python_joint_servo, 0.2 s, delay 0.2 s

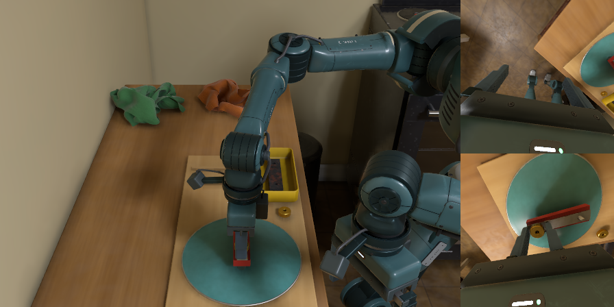R joints 94 17 -102 67 -83 81 -102, 565 -93 90, 1 0 -100, -50 -87 0, 33. L joints 98 36 -89 86 -84 97 -129, 514 174 193, 0 0 -100, 0 -100 0, 110. Torso joints 349. Base. Camera 874 495 752, -36 -74 -57, -90 44 -1
right.servo_j([1.635, 0.300, -1.776, 1.163, -1.446, 1.422, -1.772])
right.gripper.move(0.033)
left.servo_j([1.718, 0.621, -1.545, 1.502, -1.457, 1.690, -2.251])
left.gripper.move(0.110)
torso.move(0.349)
base.move(0.000, 0.000, 0.000)

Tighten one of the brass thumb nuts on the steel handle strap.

right.servo_j([1.620, 0.304, -1.749, 1.167, -1.470, 1.434, -2.405])
right.gripper.move(0.020)
